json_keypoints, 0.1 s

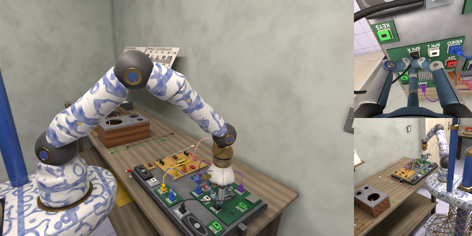R 484 -276 90, 3 -1 -100, 65 76 1, 0, tips 0 -8 148, 1 3 141, -11 7 148. Base. Camera 17 -637 588, 57 75 -33, 80 -60 2
{"arm": {"points": [481.0, -275.0, 209.7, 477.8, -283.7, 89.7, 490.8, -268.5, 89.9], "thumb": [0.0, -7.9, 147.7], "index": [1.5, 2.8, 141.2], "middle": [-10.7, 6.9, 148.1]}, "base": [0.0, 0.0, 0.000]}

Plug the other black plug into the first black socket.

{"arm": {"points": [482.7, -272.4, 198.6, 477.5, -281.3, 78.4, 493.1, -263.1, 78.8], "thumb": [0.0, 1.0, 144.8], "index": [22.6, 5.3, 148.9], "middle": [-4.9, 3.2, 145.9]}, "base": [0.0, 0.1, 0.001]}
